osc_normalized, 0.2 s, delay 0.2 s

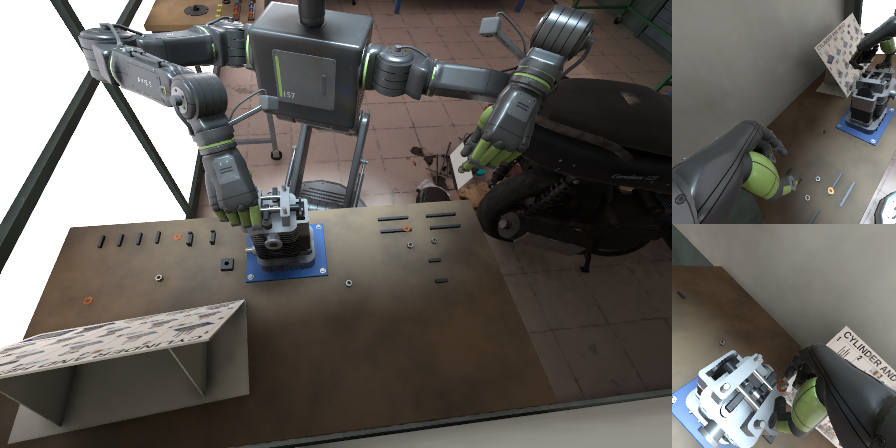R 523 29 1004, -2 4 -100, 82 57 0, 18, tips 17 23 106, 17 68 108, 6 44 74, -10 40 66, -21 39 59. L 353 393 1091, -1 -25 -97, -100 9 -2, 17, tips 15 -24 125, 15 -69 125, 6 -43 75, -10 -40 66, -21 -39 60. Base. Camera 822 246 1498, -54 -10 -83, -24 97 3

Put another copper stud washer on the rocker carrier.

[0.001, -0.004, 0.156, 0.000, 0.000, 0.000, 0.68, 0.000, 0.011, 0.000, 0.000, 0.000, 0.000, 0.000, 0.000, 0.000, 0.000, 0.000, 0.000, 0.000, 0.000, 0.000, 0.000, 0.000, 0.000, 0.000, 0.000, 0.000, 0.64, 0.000, 0.000, 0.000, 0.000, 0.000, 0.000, 0.000, 0.000, 0.000, 0.000, 0.000, 0.000, 0.000, 0.000, 0.000, 0.000, 0.000, 0.000]
